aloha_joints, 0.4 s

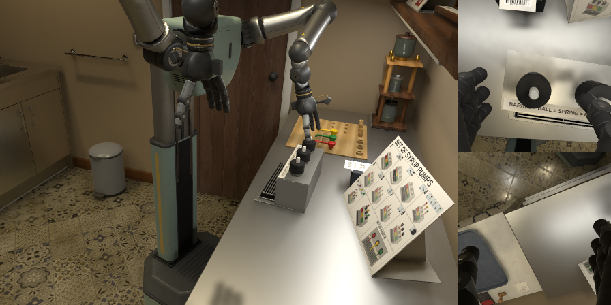R joints -10 140 6 94 -76 48 18, 449 -501 1320, 0 0 -100, 0 100 0, 126, tips 0 -75 145, 23 74 147, 0 74 147, -23 74 147. L joints 113 26 -118 124 -70 -8 -69, 481 136 1067, 27 9 -96, 29 -96 0, 104, tips 0 61 145, 23 -61 147, 0 -60 147, -23 -60 147. Torso joints 857. Base. Camera 974 -1141 1626, -51 74 -44, 82 58 3
[1.968, 0.461, -2.062, 2.160, -1.230, -0.141, -1.205, 0.83, 0.000, 0.061, 0.145, 0.023, -0.061, 0.147, 0.000, -0.060, 0.147, -0.023, -0.060, 0.147, -0.172, 2.439, 0.097, 1.645, -1.321, 0.836, 0.310, 1.00, 0.000, -0.075, 0.145, 0.023, 0.074, 0.147, 0.000, 0.074, 0.147, -0.023, 0.074, 0.147, 0.857, 0.000, 0.000, 0.000]

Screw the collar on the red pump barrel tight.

[1.948, 0.435, -2.046, 2.065, -1.257, -0.016, -0.994, 0.62, 0.000, 0.051, 0.145, 0.023, -0.045, 0.147, 0.000, -0.043, 0.147, -0.023, -0.042, 0.147, -0.172, 2.436, 0.097, 1.648, -1.320, 0.833, 0.313, 1.00, 0.000, -0.075, 0.145, 0.023, 0.074, 0.147, 0.000, 0.074, 0.147, -0.023, 0.074, 0.147, 0.859, 0.000, 0.000, 0.000]
